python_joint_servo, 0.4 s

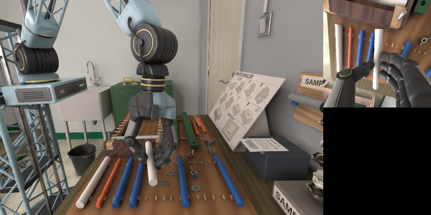R joints 34 42 -5 101 -1 41 -43, 572 -420 81, -10 -1 -100, 99 10 -10, 14, tips 0 -19 175, 30 18 178, 0 18 178, -30 18 178. Torso joints 566. Camera 595 -820 322, 3 96 -27, 100 -4 -5
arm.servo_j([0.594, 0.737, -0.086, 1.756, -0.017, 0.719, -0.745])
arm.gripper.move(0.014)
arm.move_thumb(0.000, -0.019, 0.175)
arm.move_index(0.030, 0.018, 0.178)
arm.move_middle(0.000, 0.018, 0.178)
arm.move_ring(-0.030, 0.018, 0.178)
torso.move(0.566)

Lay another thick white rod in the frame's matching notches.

arm.servo_j([0.418, 0.617, -0.099, 1.871, -0.305, 0.806, -0.907])
arm.gripper.move(0.000)
arm.move_thumb(0.000, -0.011, 0.173)
arm.move_index(0.030, 0.014, 0.177)
arm.move_middle(0.000, 0.013, 0.177)
arm.move_ring(-0.030, 0.013, 0.177)
